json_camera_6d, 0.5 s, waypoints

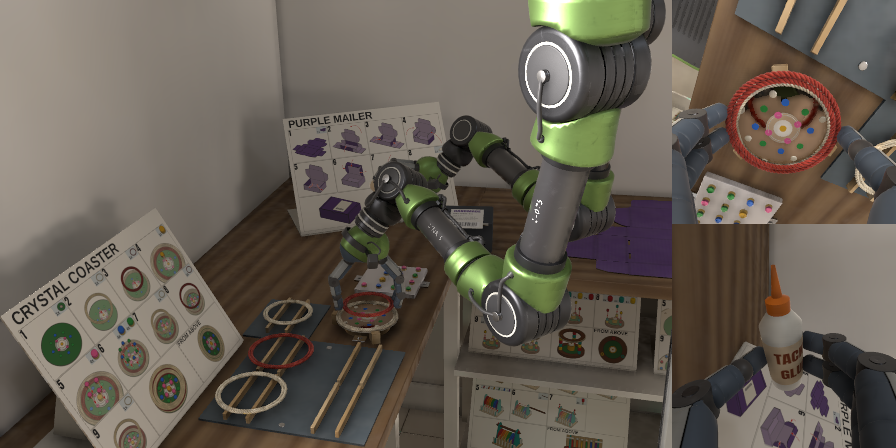R 107 -85 1829, -97 24 11, -26 -88 -40, 26, tips 0 -22 145, 12 21 146, -12 22 146. L 60 145 1496, 6 93 37, -100 8 -4, 92, tips 0 55 145, 12 -55 147, -12 -55 147. Base. Camera 1546, -5 -93 -38
{"right": {"position": [0.107, -0.085, 1.829], "rotation": [0.005, 0.417, -0.909, -0.261, -0.877, -0.404], "gripper": 0.026, "thumb": [0.000, -0.022, 0.145], "index": [0.012, 0.021, 0.146], "middle": [-0.012, 0.022, 0.146]}, "left": {"position": [0.060, 0.145, 1.496], "rotation": [0.069, 0.367, -0.928, -0.996, 0.082, -0.042], "gripper": 0.092, "thumb": [0.000, 0.055, 0.145], "index": [0.012, -0.055, 0.147], "middle": [-0.012, -0.055, 0.147]}, "base": [0.000, 0.000, 0.000]}

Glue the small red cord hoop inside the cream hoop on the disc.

{"right": {"position": [0.107, -0.085, 1.829], "rotation": [0.005, 0.418, -0.909, -0.261, -0.877, -0.404], "gripper": 0.011, "thumb": [0.000, -0.014, 0.143], "index": [0.012, 0.015, 0.144], "middle": [-0.012, 0.015, 0.145]}, "left": {"position": [0.058, 0.157, 1.523], "rotation": [0.070, 0.373, -0.925, -0.995, 0.086, -0.041], "gripper": 0.077, "thumb": [0.000, 0.046, 0.146], "index": [0.012, -0.047, 0.148], "middle": [-0.012, -0.046, 0.148]}, "base": [0.000, 0.000, 0.000]}
